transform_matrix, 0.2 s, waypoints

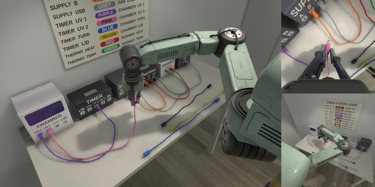R 676 22 90, 15 -15 -98, -68 -74 1, 11. Base. Camera 156 394 647, 61 -48 -63, -63 -77 -3
matrix: 0.720 -0.678 0.151 0.676 -0.661 -0.735 -0.147 0.022 0.211 0.006 -0.978 0.090; gripper: 0.011
base: 0.000 0.000 0.000

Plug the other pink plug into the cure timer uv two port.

matrix: 0.863 -0.471 0.183 0.701 -0.461 -0.882 -0.095 0.054 0.207 -0.002 -0.978 0.088; gripper: 0.000
